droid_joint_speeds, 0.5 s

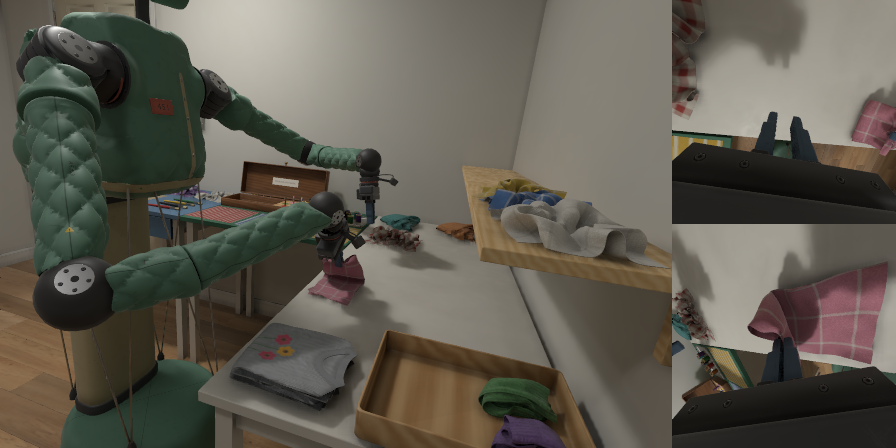R joints 39 29 -57 110 -117 72 66, 663 61 857, 4 57 -82, -6 -82 -57, 3. L joints 39 63 -49 117 -113 81 45, 680 355 917, 17 -14 -98, -2 -99 14, 20. Torso joints 751. Base. Camera 931 -849 1213, -29 92 -25, 94 32 8

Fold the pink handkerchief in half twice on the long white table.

[-0.22, 0.14, 0.15, -0.05, 0.28, -0.37, -0.39, 1.00, 0.00, 0.00, 0.00, -0.01, 0.00, 0.00, -0.01, 0.82, 0.000, 0.000, 0.000, 0.002]
